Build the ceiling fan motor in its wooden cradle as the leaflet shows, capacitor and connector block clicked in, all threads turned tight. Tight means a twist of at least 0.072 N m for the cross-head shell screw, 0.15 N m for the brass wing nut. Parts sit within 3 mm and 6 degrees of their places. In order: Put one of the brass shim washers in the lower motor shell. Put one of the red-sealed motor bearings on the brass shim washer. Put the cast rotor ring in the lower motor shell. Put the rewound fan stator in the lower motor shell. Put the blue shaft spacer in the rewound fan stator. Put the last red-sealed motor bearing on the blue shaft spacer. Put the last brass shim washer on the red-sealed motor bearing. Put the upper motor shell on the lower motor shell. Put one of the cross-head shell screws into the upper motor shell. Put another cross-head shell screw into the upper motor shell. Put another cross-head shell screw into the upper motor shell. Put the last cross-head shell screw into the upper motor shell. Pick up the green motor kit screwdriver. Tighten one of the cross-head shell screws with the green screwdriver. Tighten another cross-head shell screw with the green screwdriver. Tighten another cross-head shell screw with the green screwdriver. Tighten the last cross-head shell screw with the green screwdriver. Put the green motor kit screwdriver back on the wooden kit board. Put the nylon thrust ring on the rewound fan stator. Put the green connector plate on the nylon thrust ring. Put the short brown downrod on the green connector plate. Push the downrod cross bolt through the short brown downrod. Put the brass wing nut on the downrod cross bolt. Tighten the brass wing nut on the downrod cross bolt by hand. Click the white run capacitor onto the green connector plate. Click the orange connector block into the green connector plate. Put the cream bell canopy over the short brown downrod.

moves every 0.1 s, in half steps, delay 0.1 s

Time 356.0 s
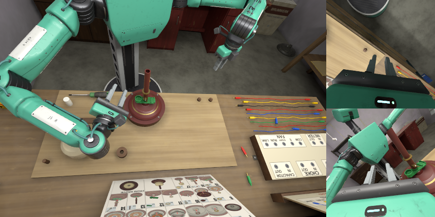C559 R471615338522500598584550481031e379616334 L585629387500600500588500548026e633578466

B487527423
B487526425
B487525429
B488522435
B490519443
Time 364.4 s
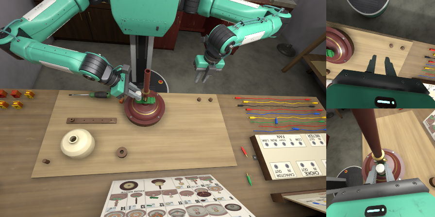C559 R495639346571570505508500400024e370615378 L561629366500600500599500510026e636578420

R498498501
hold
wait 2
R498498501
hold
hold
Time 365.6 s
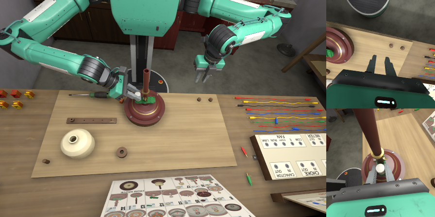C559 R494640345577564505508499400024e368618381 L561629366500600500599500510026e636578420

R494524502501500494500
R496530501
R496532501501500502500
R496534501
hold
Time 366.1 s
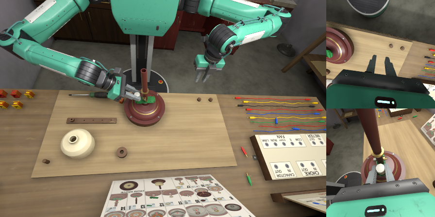C559 R494640345580559506508499400024e366621383 L561629366500600500599500510026e636578420

R497528502
R498520501500500510500
R500510503502500516500
R501500502501500522500
R501496502498500521500
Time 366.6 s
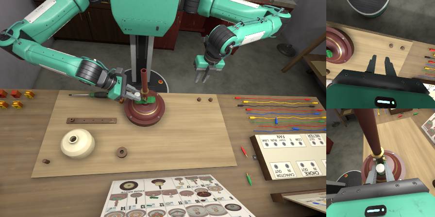C559 R494640345576565506508500400024e368618381 L561629366500600500599500510026e636579420

R501492502499500516500e513472481
R500492503
R498492504
R498492504
hold
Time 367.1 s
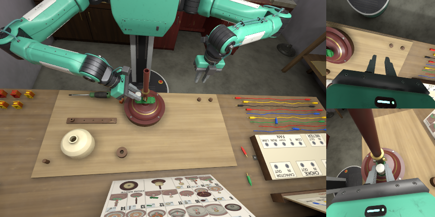C559 R495639345571571506508500400024e370615378 L561629366500600500599500510026e636578420

hold
R497496502
R497498502499500498510
R497498502500500500509
hold
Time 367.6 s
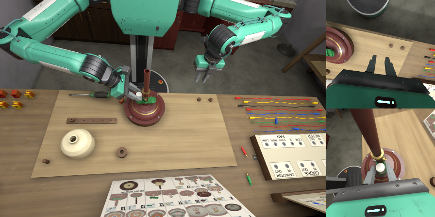C559 R494639345571571506508500400033e370614378 L561629366500600500599500510026e636578420

R500500503500500500500
hold
hold
hold
hold
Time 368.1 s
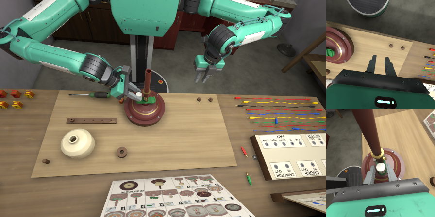C559 R494639345571571506508500400033e370614378 L561629366500600500599500510026e636578420

hold
R477476499500504500500
R454454498499512498500
R451458503499532498500
R458478510497552500489
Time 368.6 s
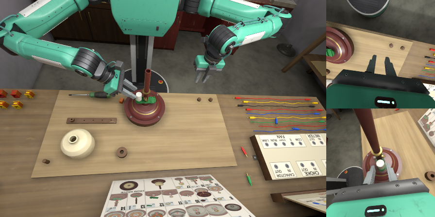C559 R487633345571570497496500400033e363611382 L561629366500600500599500510026e636578420

R467504523496566498500e463508538
R475524534496574498500e479538532
R480540538498580497500e504556517
R484544533495582496500
R484550533495586496500e557572480
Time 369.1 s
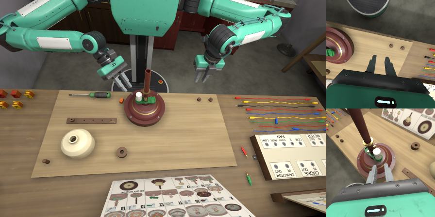C559 R480640353554568451434497425022e360620389 L561629366500600500599500510026e636578420

R483550534495588496500e582578467
R485542530495576496500e586572469
R487536526498560497500e573522458
R488532521499550498500e565458437
R487530516497546500500e566444434
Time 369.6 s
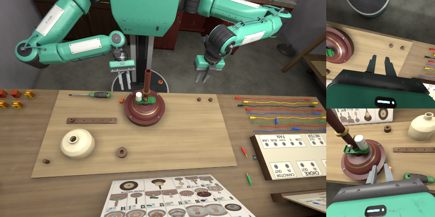C559 R476651360516565426402499479022e378628378 L561629366500600500599500510026e636578420

R486528515497544500500e563468451
R486526515500540500500e556490468
R489526512502536499500e560458460
R490522507499530498500e559420451
R490514500499524498500e546420461
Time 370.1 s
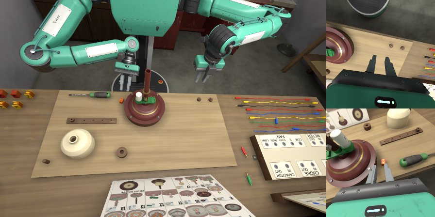C559 R473658363490564424401500514022e395616366 L561629366500600500599500510026e636578420

R492508499502516499500e529448479
Re515468490
hold
R498498501500500500500
hold
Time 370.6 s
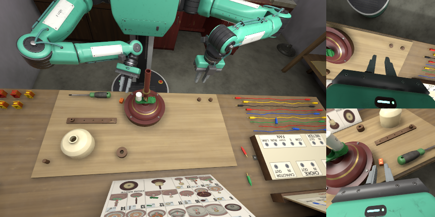C559 R472659362484564425402500521022e399608362 L561629366500600500599500510026e636578420

hold
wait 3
R494510492e496482498
R492520481500498500500e495466496
R492520479e497464495
R493516483e495472496
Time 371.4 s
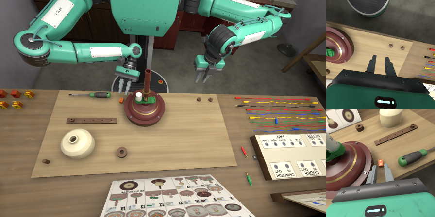C559 R471663359485564425402500520022e399603362 L561629366500600500599500510026e636578420

R494512485e496480498
R496512483e498478497
R495512486e498480497
R496508491e505478497
R498504497e507480495
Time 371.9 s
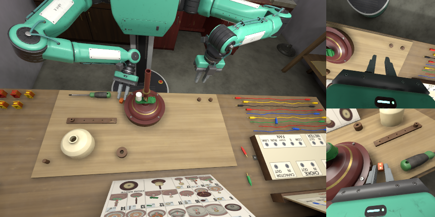C559 R470666355485564425402500520022e399597361 L561629366500600500599500510026e636578420

R500500500e507482495
Re503492498
hold
hold
R498498501500500500478
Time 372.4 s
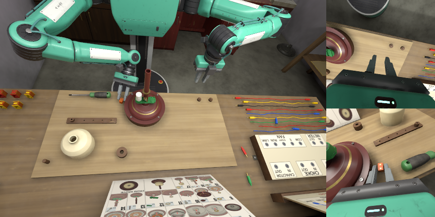C559 R470666354485564425402500520022e400595360 L561629366500600500599500510026e636579420

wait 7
R498500501
hold
hold
R498468501e496466498
R501436504e503428498 Le497498495
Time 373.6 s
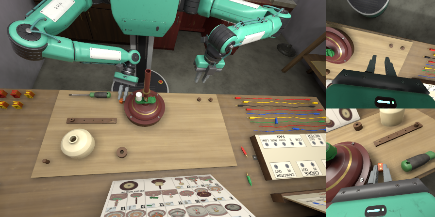C559 R470664354485564425402500520015e401593360 L561629366500600500599500510026e636578420

R510426517500496500500e513428498
R523432533500492500500e529430496
R546440544500488500500e559432493
R567448550500484500500e589430494
R584456543500484500500e598436497
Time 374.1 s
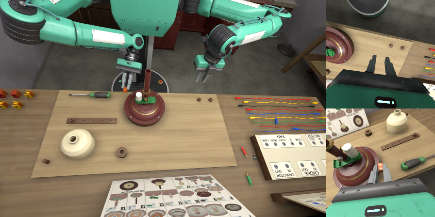C559 R480647363491564424401500511015e413573359 L561629366500600500599500510026e636578420

R593456525500484500500e587452502
R596460501500484500500e564468504
R591468480499482498500e540478504
R575478464499484498500e522488504
R556488461499488498500e511494502
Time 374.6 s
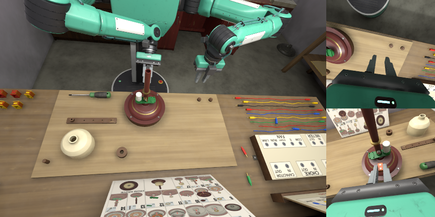C559 R504639362502564423400499496015e430565360 L561629366500600500599500510026e636578420

R534498469499492498500
R515506482500494500500
R503506493
R499502498
hold
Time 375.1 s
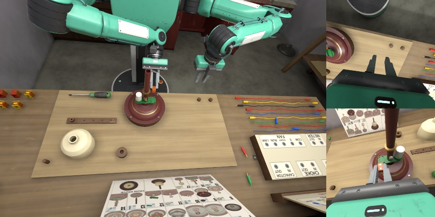C559 R509639357506564423400499492015e431565360 L561629366500600500599500510026e636578420

hold
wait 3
R498498484483502514500
R500500468468502530500
R502498464464502535500
R501496470469502532500
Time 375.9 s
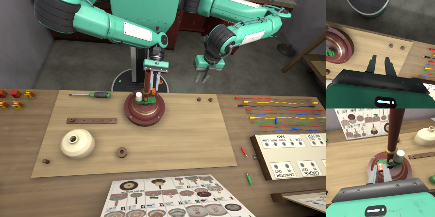C559 R509640352497552415401484494015e442563362 L561629366500600500599500510026e636578420

R499496478477502523500
R499498488485500513500
R498504497492500506500
R497508500
R498508501
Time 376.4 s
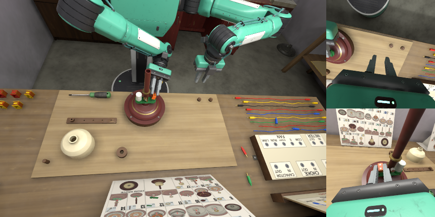C559 R510640348489536408405469499015e450564363 L561629366500600500599500510026e636578420

R498508501e506500501
R498506504503498500500e504498502
R498502504506498501500
R498500504516496501500
R498500501523496501500
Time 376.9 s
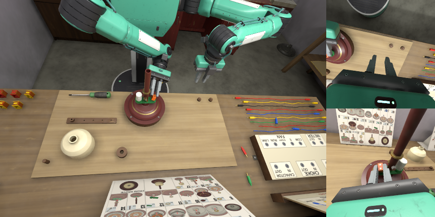C559 R510642348490539409405468497015e449563363 L561629366500600500599500510026e636578420

R500500500530496501500
R500502497529496499500
R500502497524502495500
R500502497514506492500
R500504497509506489500
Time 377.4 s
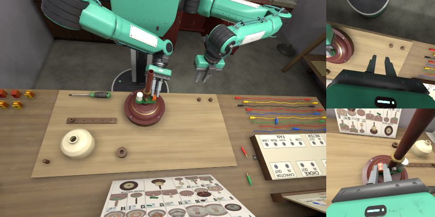C559 R510642347491560420405471489015e440562362 L561629366500600500599500510026e636578420

R500504500505504482500
R498506501504496478500
R498506501503488476500
R496506501504494475500
R493506500504504475500e462516495
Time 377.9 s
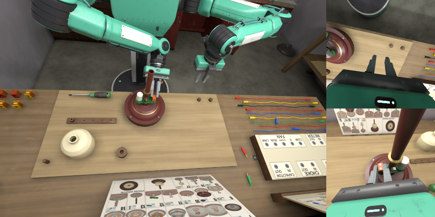C559 R510642347504563422402488486015e430565360 L561629366500600500599500510026e636578420

R493506500503506483500
hold
hold
hold
R495494503503502498500
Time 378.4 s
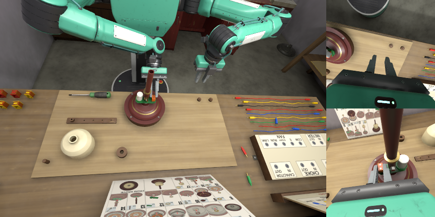C559 R509642347508563423401498488015e427566360 L561629366500600500599500510026e636578420

R496484508
R496482522500500497500
R498488538
R499494540
R498498536
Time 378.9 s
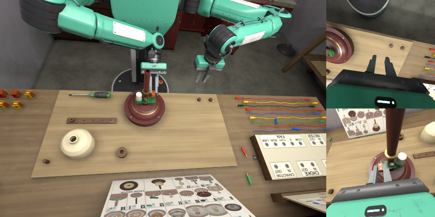C559 R509640353509564423401500489015e427565360 L561629366500600500599500510026e636578420

R496498525
R497498517e508494501
R497498510
hold
hold
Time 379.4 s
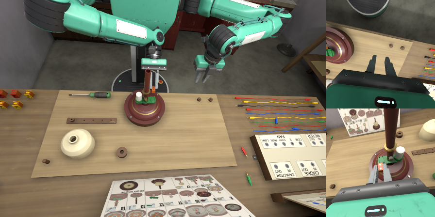C559 R509640357509564423401500489015e429564360 L561629366500600500599500510026e636578420

R498498501
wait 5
R500500486484502516500
R501498470467504533500
R506496467464506535500
R505496472468506530500
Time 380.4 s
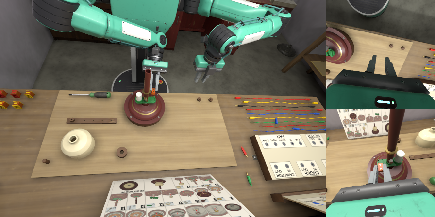C559 R509640352498552414402483492015e442563362 L561629366500600500599500510026e636578420

R499498481476504522500
R498498490485502513500
R498502497495500506500
R497506500
R498510501500500500500
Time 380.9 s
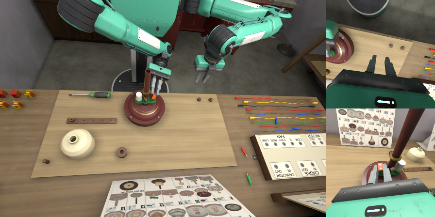C559 R510640348490537408405468498015e450563363 L561629366500600500599500510026e636578420

R498508501
R500506503
R498502504506498501500
R498502504516496501500e482488498
R498502501523494501500
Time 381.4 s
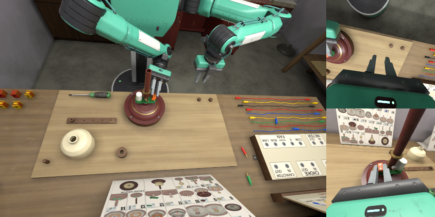C559 R510642348490540409405468496015e449563363 L561629366500600500599500510026e636578420

R500502500530496501500
R500502500532498500500
R500500497524502495500
R502500499514506492500
R502500499506506488500
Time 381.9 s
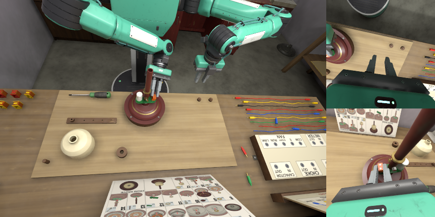C559 R510642348491560421405471488015e440562362 L561629366500600500599500510026e636578420

R501500502502502482500
R500502503503496476500
R498504504504490475500
R495504503504496475500
R494506502504504475500e462518495
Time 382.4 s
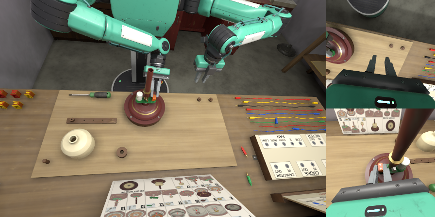C559 R510642347503563423402488486015e430565360 L561629366500600500599500510026e636578420

R494506502503506483500
hold
hold
R497506502502500499500
hold
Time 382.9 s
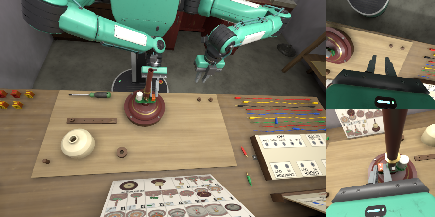C559 R509642347507563423401497488015e427566360 L561629366500600500599500510026e636578420

R497496502502500496500
R496484505
R497482520500500497500
R497488537
R497494541
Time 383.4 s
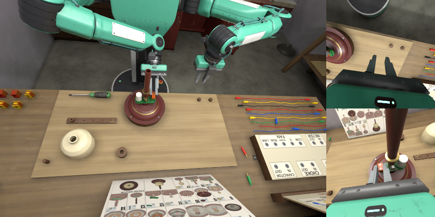C559 R509640351509564424401500488015e426565360 L561629366500600500599500510026e636578420

R497496534e516496501
R497498524
R497498517
R497500510
hold
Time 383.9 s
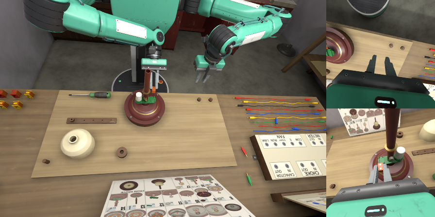C559 R509640357509564424401500488015e429564360 L561629366500600500599500510026e636578420

R498498504
hold
R498498501
hold
hold
hold
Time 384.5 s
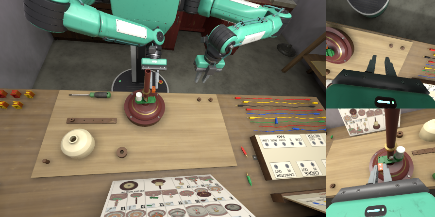C559 R509640357509564424401500488015e429564360 L561629366500600500599500510026e636578420

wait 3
R500498486483502514500
R500498468466504531500
R505498465462504537500
R504496470468504530500e574490514
R499496478476502522500e552494512
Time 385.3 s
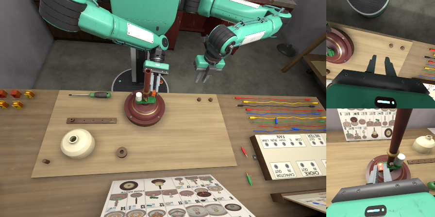C559 R510640351496546411403477493015e445562363 L561629366500600500599500510026e636578420

R496496488485500513500e533496509
R497502495
R498508501498500501500
R500510503
R500508503
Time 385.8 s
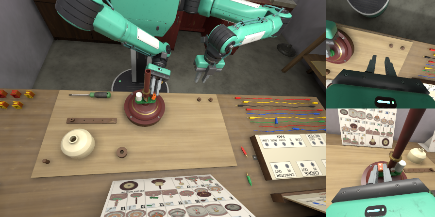C559 R510641348492537407405468496015e450562364 L561629366500600500599500510026e636578420

R498506504503500500500
R498502504506498501500
R498500501513496501500
R498500501523496501500
R499500498528496502500
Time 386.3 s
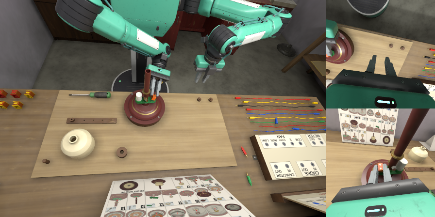C559 R510642348493543410406468492015e446562363 L561629366500600500599500510026e636578420

R499500498530498501500
R500500497525502497500
R502500499514506492500
R500500500508506487500
R498500501505504482500
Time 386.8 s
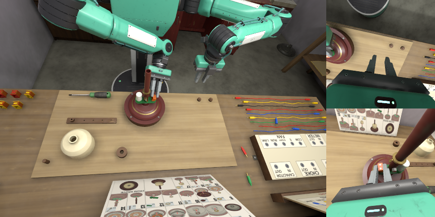C559 R510642347493561421405473487015e438562361 L561629366500600500599500510026e636578420

R498500501502496479500e465506495
R497500502501490477500
R494500502503494476500
R493502500504504475500
R493502500503506483500
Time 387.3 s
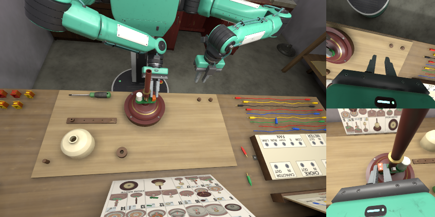C559 R509643347508564423401493484015e427565360 L561629366500600500599500510026e636578420

hold
hold
hold
R498502501500506503500
R498504501499510506500
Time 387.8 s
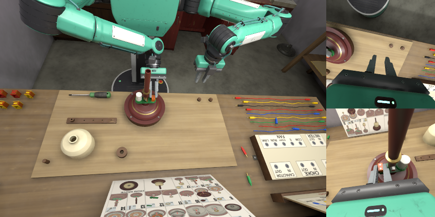C559 R509643347509564424401498487015e427566360 L561629366500600500599500510026e636578420

R500508503498506511500
R501512502499502513500
R500518503501500512500
R498522501501500509500
R498528501503500508500e516510498
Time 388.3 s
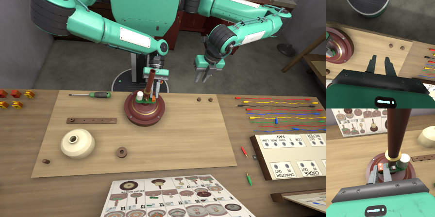C559 R510644347500562421401489491015e433566360 L561629366500600500599500510026e636578420

R498534501505500507500e513512498
R498536501
hold
R497528500510500498500
R496518501513500494500
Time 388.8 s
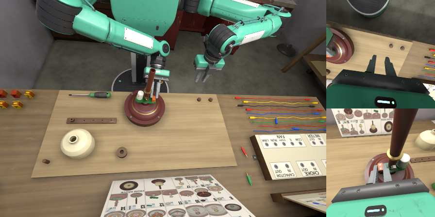C559 R510644347497559420402485492015e436566360 L561629366500600500599500510026e636578420

R496508501512498489500
R494500499508498484500
R493496500505500482500
R492492499503500483500
R494492499
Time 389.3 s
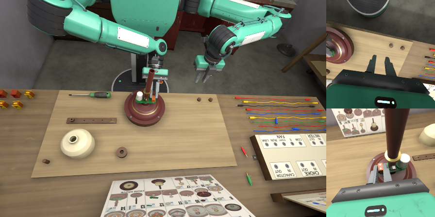C559 R509644347505564423400497491015e427567359 L561629366500600500599500510026e636578420

R497492500
hold
R498494501
hold
hold
R498496501497500500500
